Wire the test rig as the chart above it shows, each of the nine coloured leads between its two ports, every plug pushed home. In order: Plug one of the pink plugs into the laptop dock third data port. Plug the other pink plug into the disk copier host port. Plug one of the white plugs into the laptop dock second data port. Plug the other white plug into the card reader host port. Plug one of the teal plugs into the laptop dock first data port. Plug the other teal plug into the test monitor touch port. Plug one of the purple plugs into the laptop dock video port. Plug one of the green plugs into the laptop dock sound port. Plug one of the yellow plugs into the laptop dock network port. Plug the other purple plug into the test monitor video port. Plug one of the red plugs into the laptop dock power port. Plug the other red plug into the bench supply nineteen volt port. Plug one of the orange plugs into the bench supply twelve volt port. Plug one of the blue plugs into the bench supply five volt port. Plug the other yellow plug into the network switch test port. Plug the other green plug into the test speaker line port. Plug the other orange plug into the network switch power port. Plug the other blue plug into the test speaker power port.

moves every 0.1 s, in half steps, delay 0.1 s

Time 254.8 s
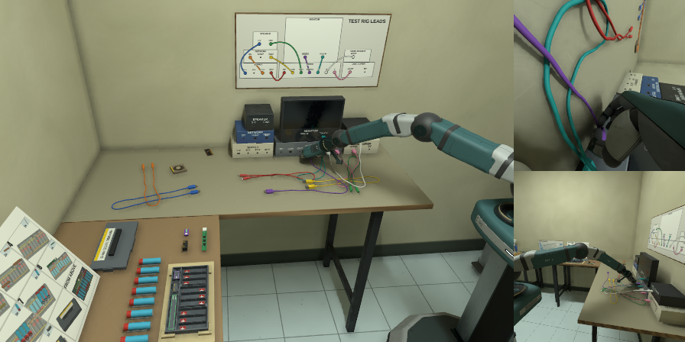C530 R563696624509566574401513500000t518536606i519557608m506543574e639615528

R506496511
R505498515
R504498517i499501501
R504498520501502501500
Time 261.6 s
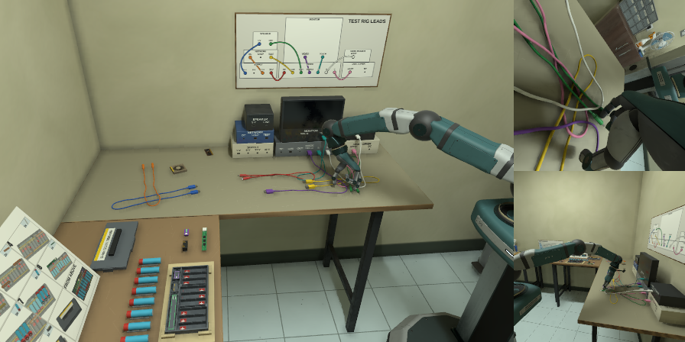C530 R590696561479594474595513472044t516506620i515588621m506543574e634611522

R537498498500506500500i501500500
R541494499
R534488498500504500500
R514472499
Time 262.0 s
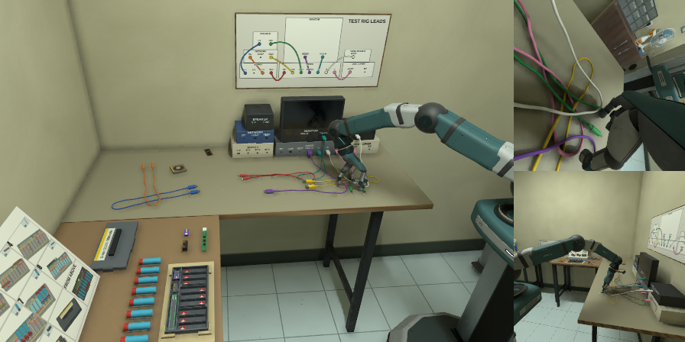C530 R596695561478594475594514469044t516506620i515587621m506543574e637604523

R497460497498502496500
R503474487493508483500
R517500478488514471500
R523524480488514471500
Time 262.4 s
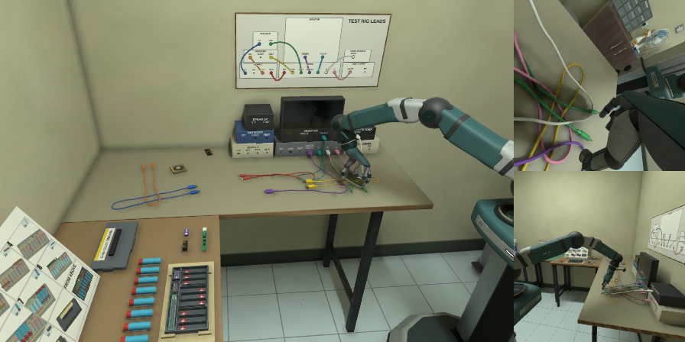C530 R598689560481595474593510466044t516506620i516588621m506543574e638601522

R518532486492510479500
R509532492
R500524497
R489514501499498499500
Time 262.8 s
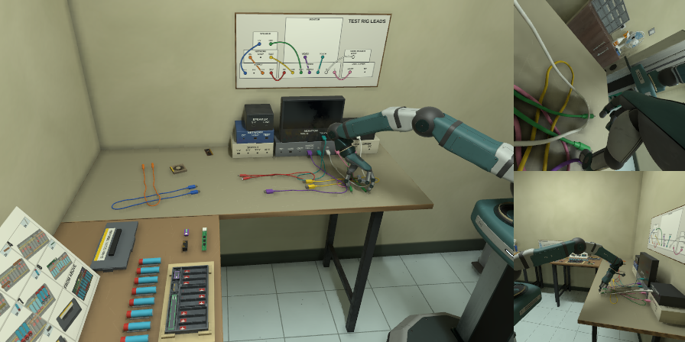C530 R602695557493595469591494459044t516506620i516588621m506543574e636609524

R480504501
R472498502500496500500t499499500
R469492502
R483476501500498500500t499497500
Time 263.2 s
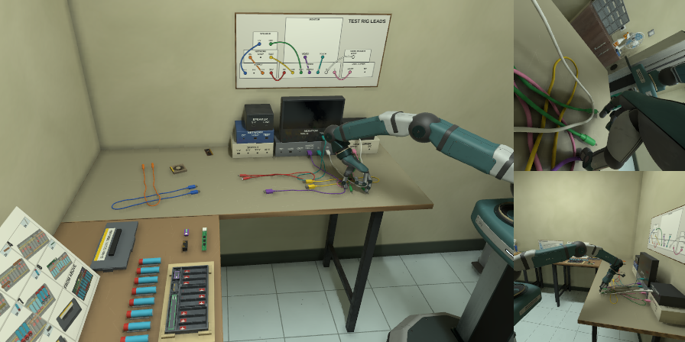C530 R599696557494595469592493460043t516508620i516588621m506543574e634615524

R501460501t500501498i500496494
R502462504502498504500t501510490i501488487
R492476506503496508500t502513487i501488488
R489492506t501511489i501490493
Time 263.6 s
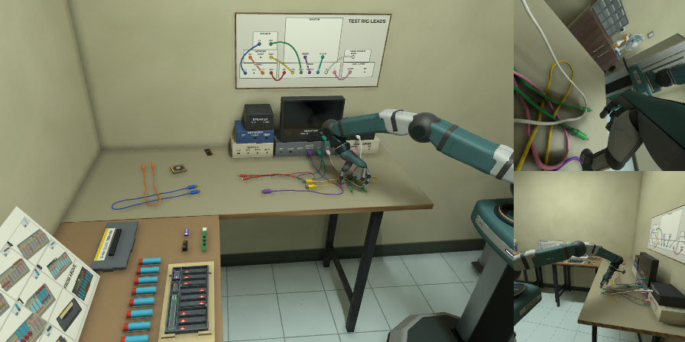C530 R597690558493595469592494461038t515509618i516582615m506543574e634613523

R495496503t501508494i501492498
Rt501508498
Rt501510499i500494499
Ri501495500
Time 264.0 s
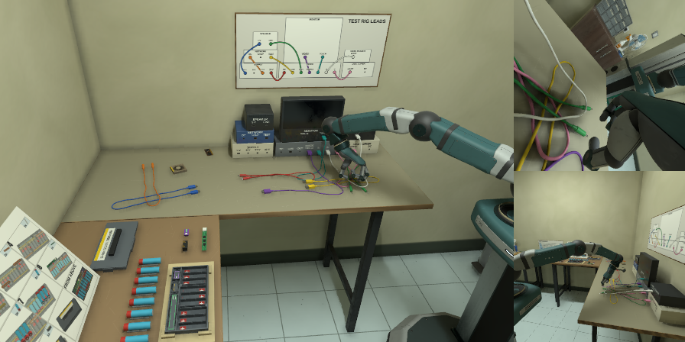C530 R595689559491595470593497463019t517522607i517570608m506543574e634612523

Rt499495499i500498499m500500499
Rt500498499i501495498m500500498
Rt500499500i500498500m500501500
Rm500500501
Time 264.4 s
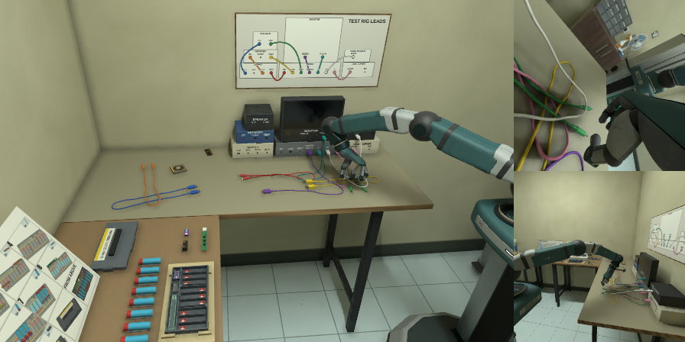C530 R595689559491595470593497463015t517524606i518565607m506543574e634612523

Rt501504500
Rt500501500i500498500
R500514500t500503500i499500500
R500540503i500498499m500500499
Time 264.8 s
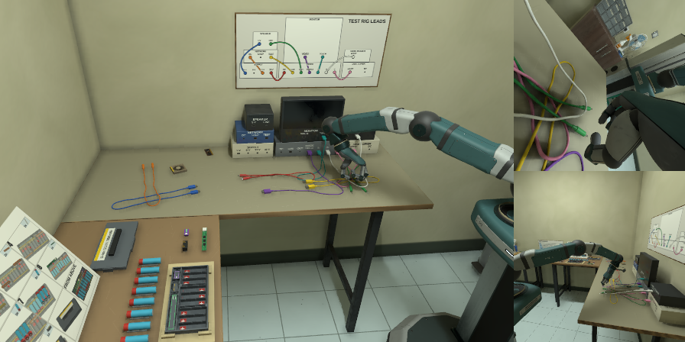C530 R595689559491595470593497463010t518528606i518564608m506543574e634612523

R502558504i500501500m500501500
R502558504
R501540501501500501500
R500520500
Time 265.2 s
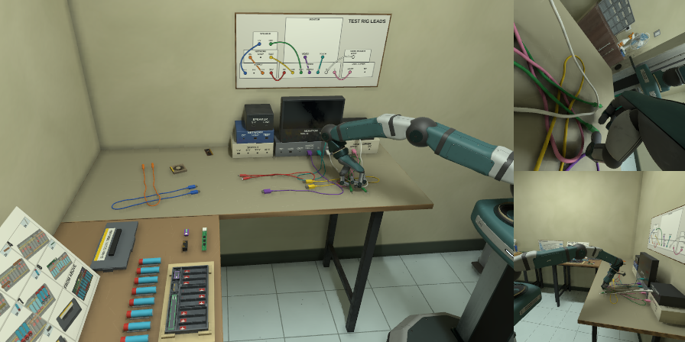C530 R596698559491595470593497462009t517530606i518564608m506544574e633619524

hold
hold
Rt500504500i500496500
hold
hold
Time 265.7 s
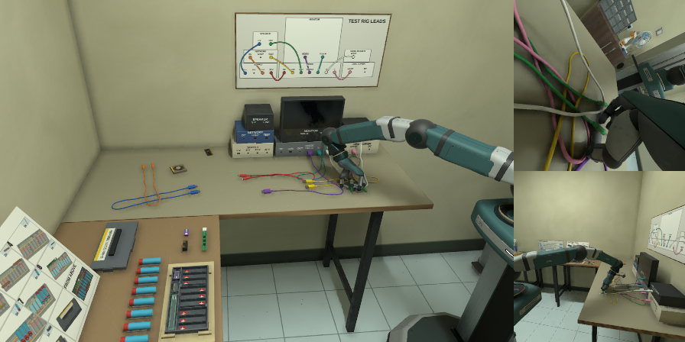C530 R596701559491595471593498462008t517531606i518564607m506544574e633620524

Rt500503500i500496500
Ri500496500
Rt500499500i500496500
Rt501496500i501496500
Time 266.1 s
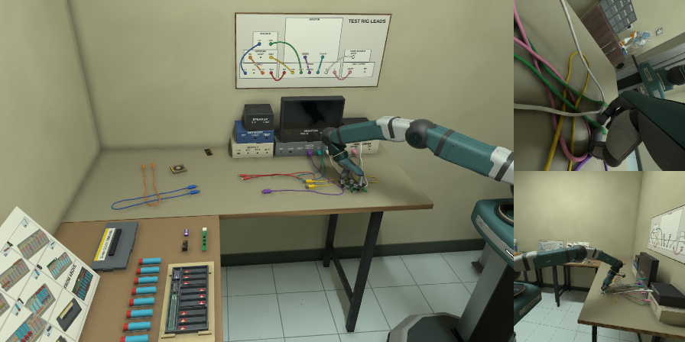C530 R596701559491595471593498462002t517535606i518560607m507544574e633620524

Rt501500500i500499500
Rt501503499i501497499m500500497
Ri500498499
Rt500504499m500500497
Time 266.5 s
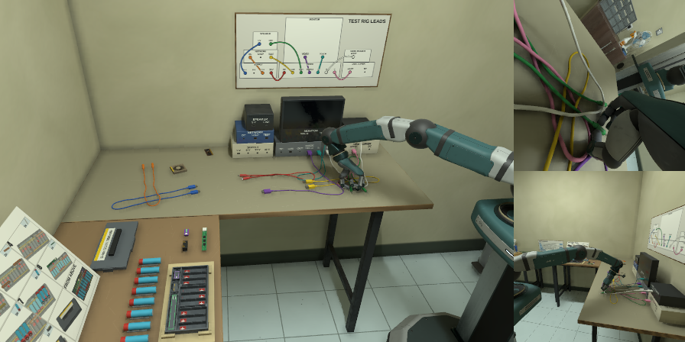C530 R596701559491595471593498462002t518533606i519558607m507544574e633620524

Ri500497499m500500497
Rm500500497
Rm500500497
Rm500500497
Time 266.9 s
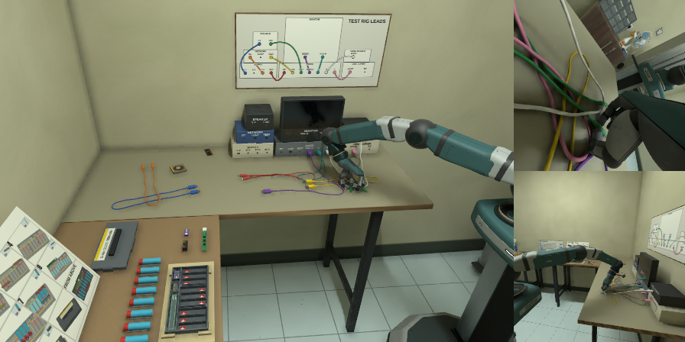C530 R596701559491595471593498462000t517535606i519557607m507544570e633620524

Rt501503499i501496499m500500497
Rt501508496i501492496
R500500500t502514493i503487493m500500498
R500484500t502516491i503485491m500500498
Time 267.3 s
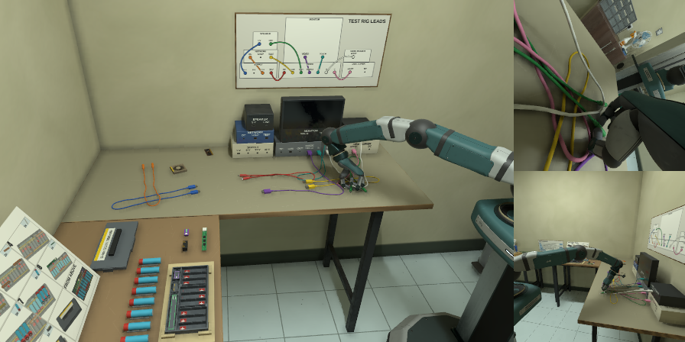C530 R596701559491595471593498462000t518537605i519557607m507544566e633620524

R501462501499498501500t502514493i503486492m500501498
R508450512496484520500t501510495i502489494m500501498
R519450527494466543500t500505498i501493497m500501498
R529462539495448560500t500506497i501493496
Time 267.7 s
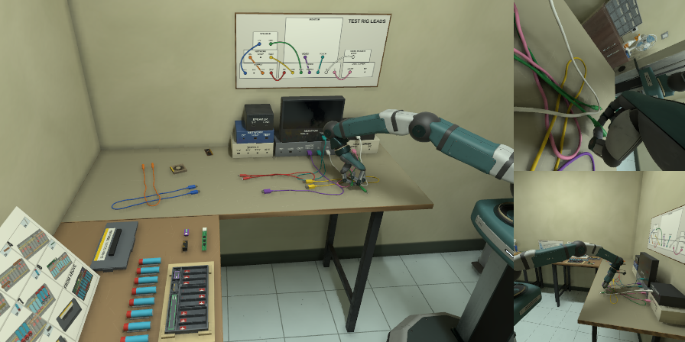C530 R596694561484593468595506469000t518538605i519556608m507545564e635613524

R535476545500434567500t501509496i502490495
R534486546508426566500t501511494i502488493
R533488548515420561500t502513493i503487492
R533486548520416553500t502514492i502485490
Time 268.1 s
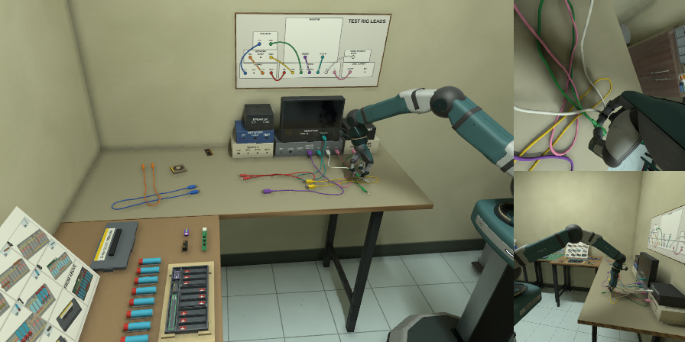C530 R603689570462581456586548514000t517538605i522555608m507545563e647592524

R531486546527412545500t503516491i499485489
R530488548533410538500
R530488548540410530500
R530488548544410520500
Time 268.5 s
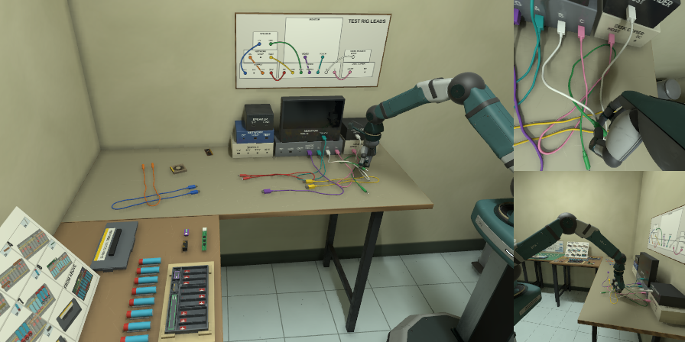C530 R610686579469580448542560568000t517538605i519556608m507545563e657581522

R531488546548412513500
R530488545551412505500
R530488545555414498500
R530488545559418491500
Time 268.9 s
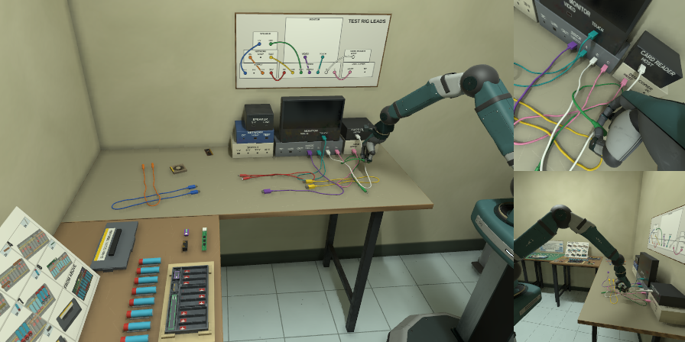C530 R616684589491593465485533593000t517538605i519556608m507545563e663574519

R528486544561420485500
R526488537555432480500
R522490530547448480500
R513496519530470487500
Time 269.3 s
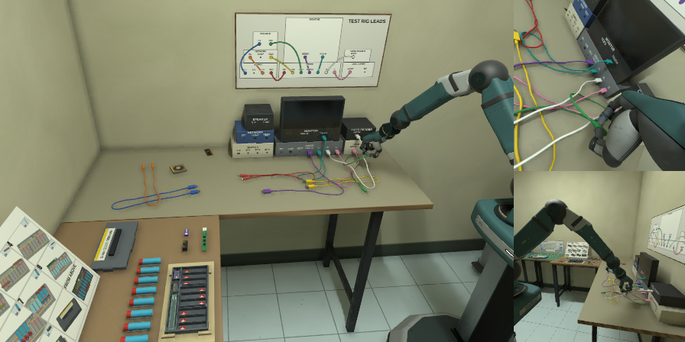C530 R623682599511599505440502580000t517538605i519556608m507545563e667570517

Rt503515492i503485490
R501500501t502511495i502488493
R500500500500500500500t501507497i501492496m500500499
hold
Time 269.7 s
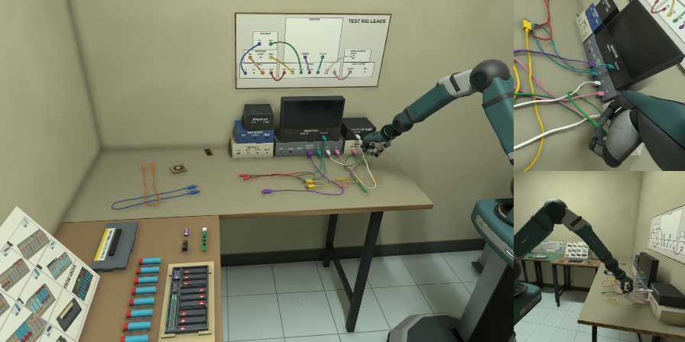C530 R624681601514598516433497574000t517538605i519556608m507545563e668570517

R500500500
B504500500
B512500500
B523500500
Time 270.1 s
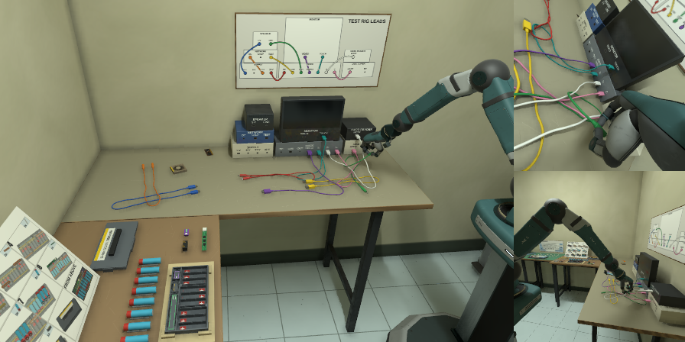C530 R623681601514598516433497574000t517537606i518556609m507545562e668570517

B533500500
B543500499
B551500499
B559500499
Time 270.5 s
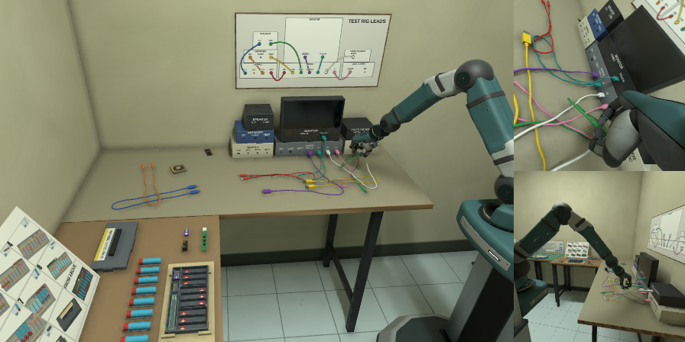C530 R609681600514598516433497575000t517537606i518556609m507545562e655570515

B565500499
B569500499
B571500499
B572500499
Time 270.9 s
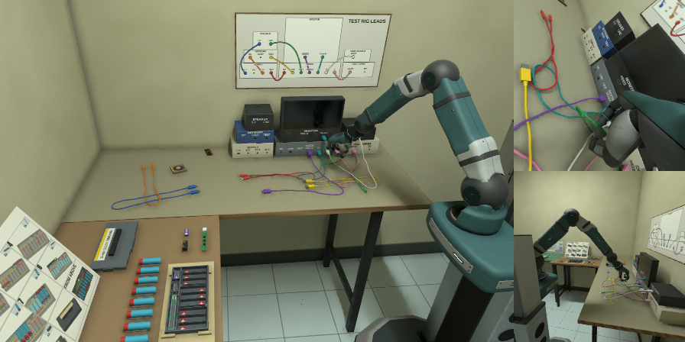C530 R582681597514598516434497575000t517537606i518556609m507545562e630570513

B571500498
B569500498
B565500498
B559500499
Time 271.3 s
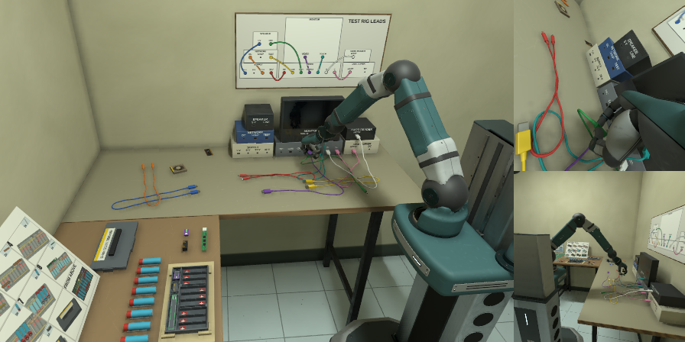C530 R554681594514598516434497575000t517537606i518556609m507545562e601570510

B552500499
B543500499
B534500499
B524500500
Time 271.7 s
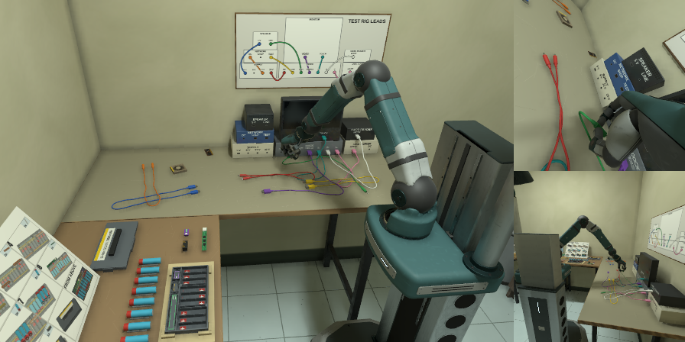C530 R534682592514598516434497575000t517537606i518556609m507545562e579570508

B513500500
hold
hold
hold
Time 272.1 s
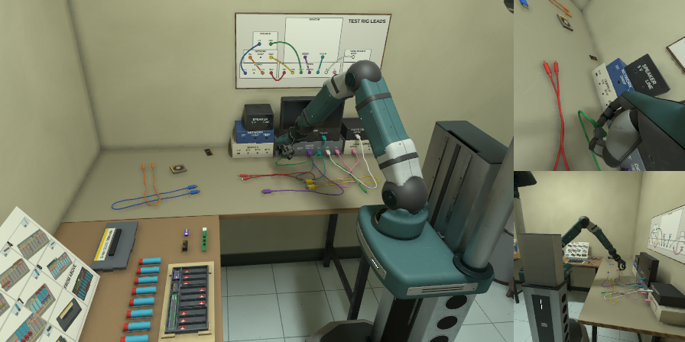C530 R530681592514598516434497575000t517537606i518556609m507545562e573570507

hold
R500500500
R506500502500496494500
R512502508497484482500
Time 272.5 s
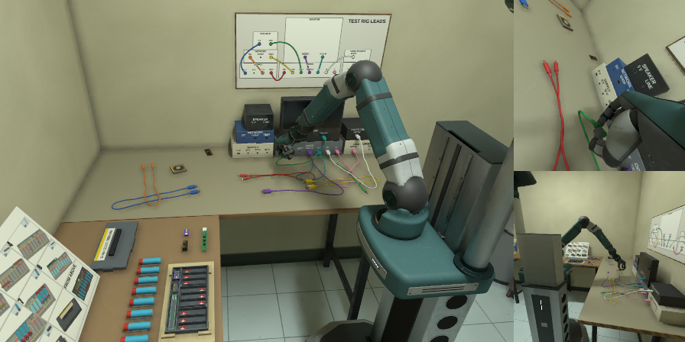C530 R530681592514598516434498575000t517537606i518556609m507545562e573570507

R522504514494468468500
R535506520490456457500
R543504524486446453500i502491494m500500501
R546502527483440453500
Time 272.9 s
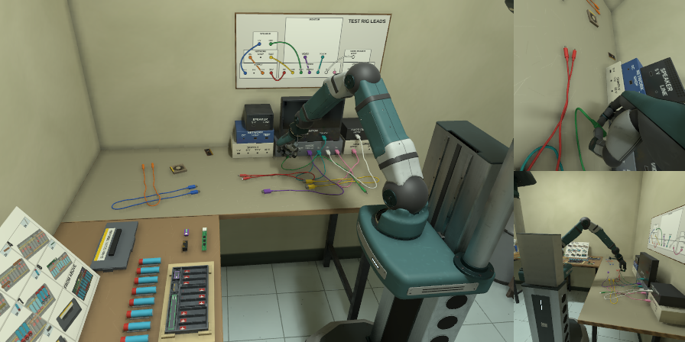C530 R536682595533593517420519556000t517537606i518556609m507545562e573572510

R550500531480438456500t501510495i502489493
R555500538479436460500t501512494i502488492
R555504549478442467500t502513493i503487491
R553514563480458477500t502515492i502485490
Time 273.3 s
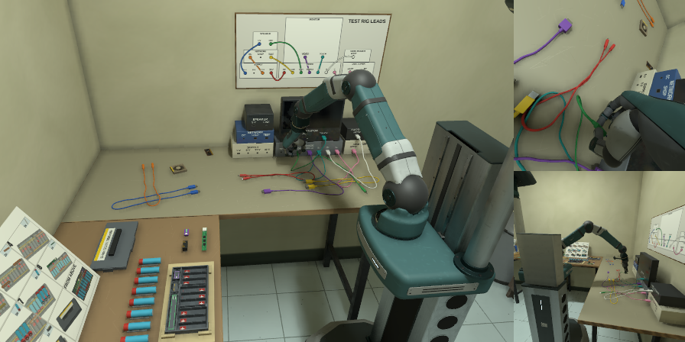C530 R547682602551583524414549514000t516538605i521556609m507545563e573579517

R545522569488476487500t503515491i501484489
R535524566494492495500
R523520552
R510512528500502500500
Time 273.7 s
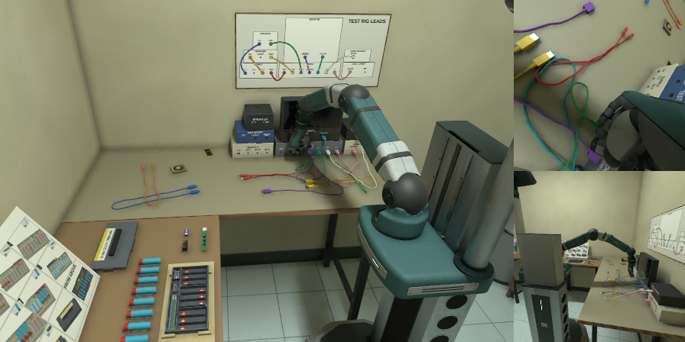C530 R556686615555580524418557497000t515538605i519556608m507545563e575593527

hold
Rt504514492
Rt503510495i502488493m500500499
Rt503506497i502492495
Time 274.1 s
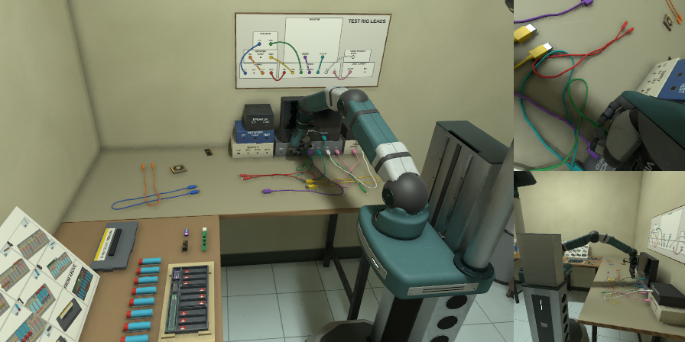C530 R556687618555580524418557497000t516538605i519556608m507545563e575597530

hold
hold
Rm500500501
hold
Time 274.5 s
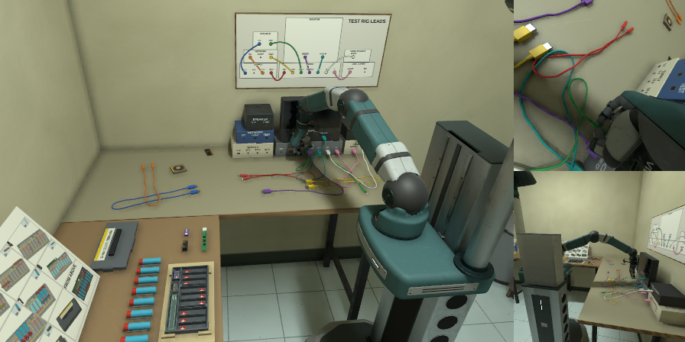C530 R556687618555580524418557497000t517537605i520556608m507545562e575597530

R499502501501500501500
R496512507506502502500
R492522512510502504500
R490528515512504505500
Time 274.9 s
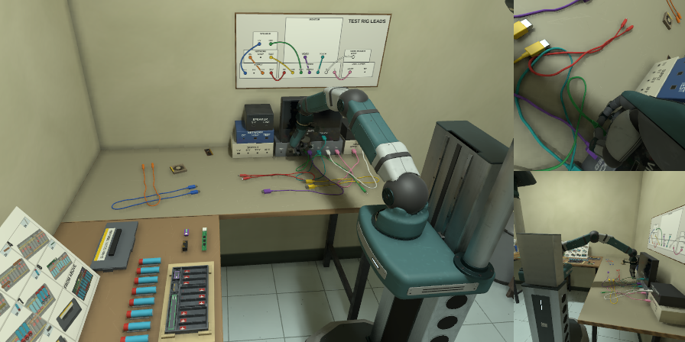C530 R556689619554580526417556500000t517537605i520556608m507545563e575597530

R487526515512504505500
R487526515512502505500
R489524512510502504500
R493514507
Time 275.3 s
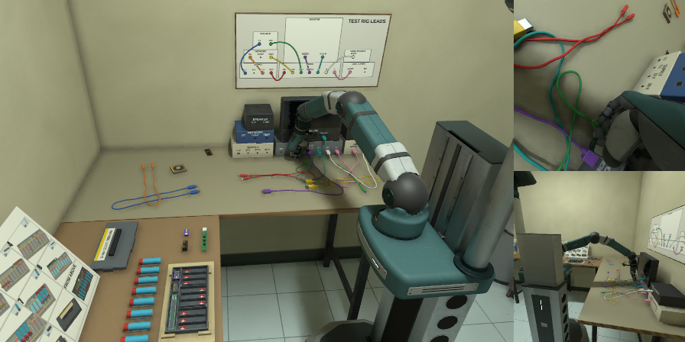C530 R553694622552579531416553506000t517537605i520556608m507545563e575600530

hold
R500500500501500501500
hold
hold
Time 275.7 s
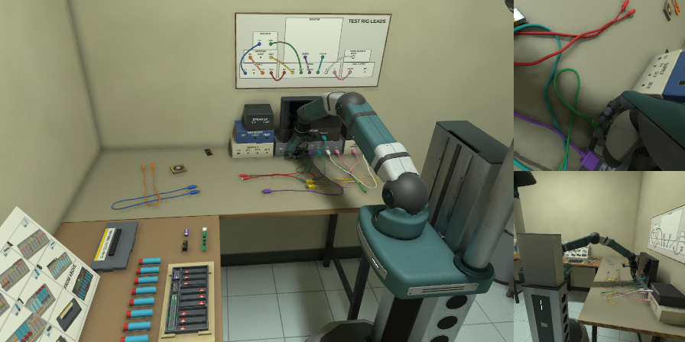C530 R553695623552579532415553507000t517537605i520556608m507545563e574600531

hold
R499498504
R499498507
R499498507500500500500
R500500506
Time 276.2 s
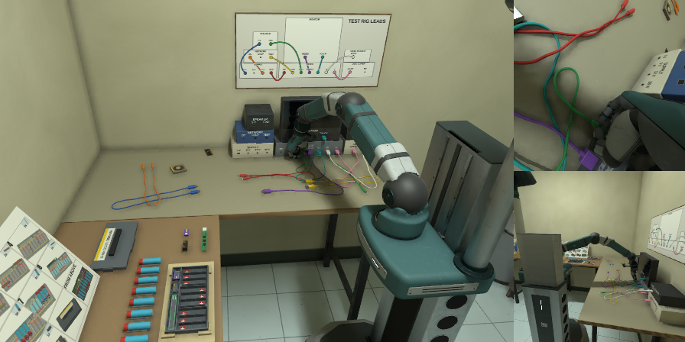C530 R553695623552579532415552507000t517537605i520556608m507545563e574601531

R500500506
R499500507
R499500507
R499500507
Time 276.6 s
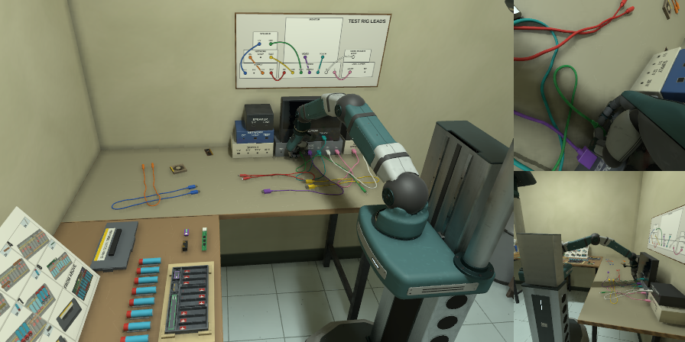C530 R553695625552579532415553507000t517537605i520556608m507545563e574602532

hold
Rt502508496
Rt502510495i501490493
Rt502512494i501488492
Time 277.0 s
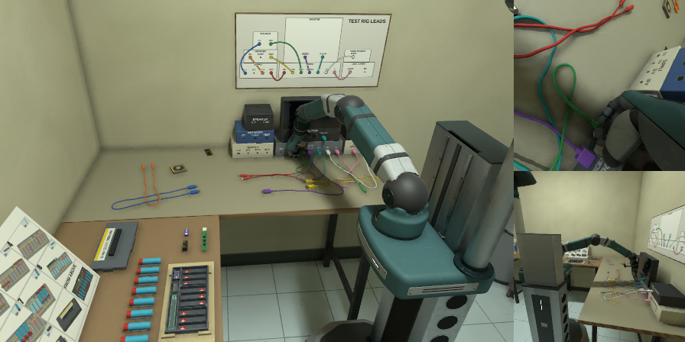C530 R553695625552579532415553507000t517537605i520556608m507545563e574603532

Rt503514493i502486491
R500498500497494497500t503516492i503485490
R500498497493486493500t503515492
R499498499490480491500
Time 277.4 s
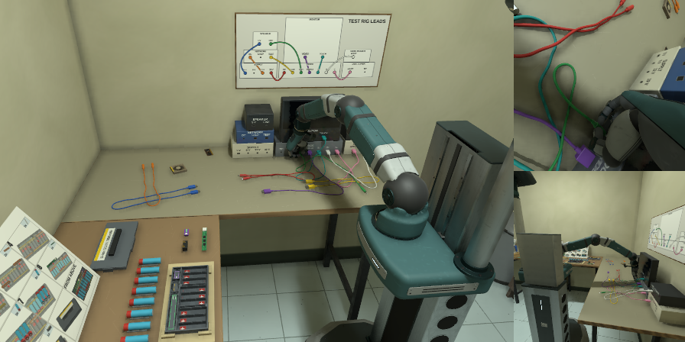C530 R553695625552579532416553506000t517538605i520556608m507545563e574604532

R499498501490480491500t504516491i504484489
R497498503493486493500t503515492i503486490
R498498506t503516491i504484489
R498500511
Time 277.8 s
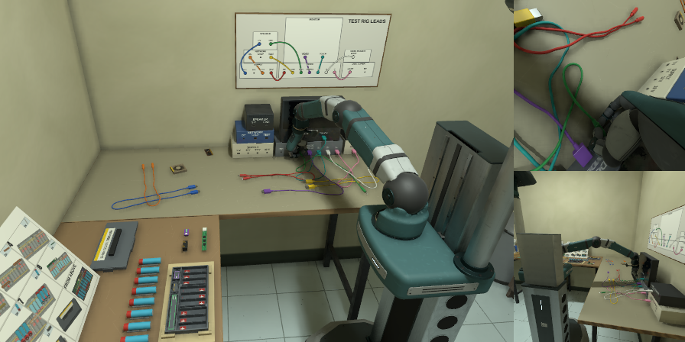C530 R553695625552578533419558492000t518537606i519556608m507545563e573609534

R499500513
R498500511
R498498511
R498498514
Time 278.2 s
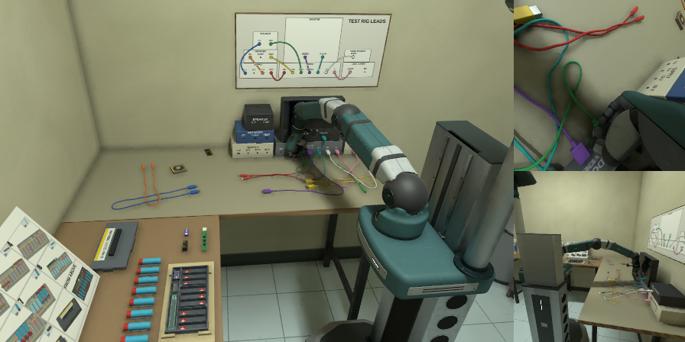C530 R552695627553578533419558491000t519537606i519556608m507545563e573612534

R498498517
hold
hold
hold
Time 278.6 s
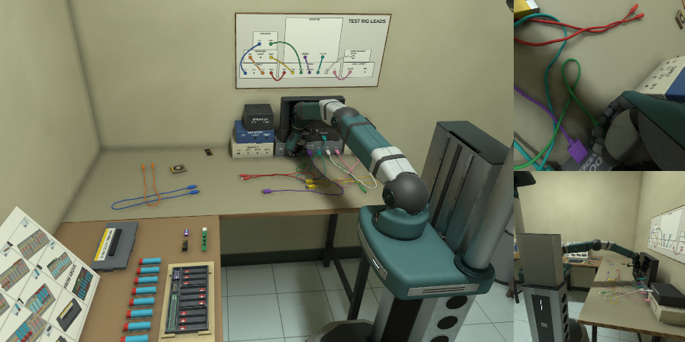C530 R552695628552578534419558491000t519537606i519556608m507545563e573614535

R499498501t500514492i503486491
R500498497t500510495i502490494
R500498497t500503498i501496498
Rt501499500i500501500
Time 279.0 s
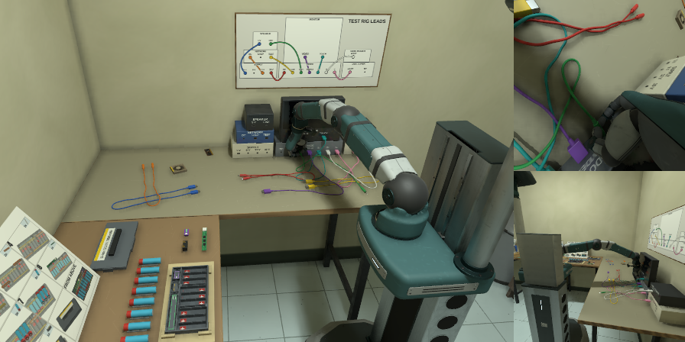C530 R552695628552578534419558491000t519537606i519556608m507545563e573613535

Rt501497500i500503500
Rt501495500i500505500
Rt499493499i499509499m500499505
Rt499493502i499507499m500498507
